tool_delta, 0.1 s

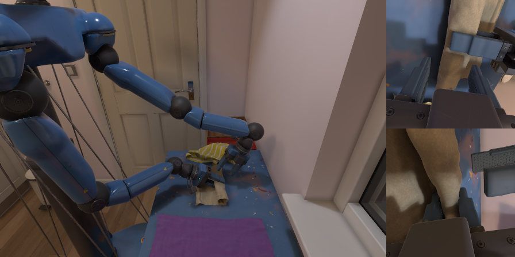R 89 655 671, 86 50 2, 50 -86 2, 26. L 119 614 708, -50 87 -1, -87 -50 -2, 60. Base. Camera 1504, -2 48 87, 100 5 0

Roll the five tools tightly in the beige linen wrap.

R500499501500500500498 L500499500
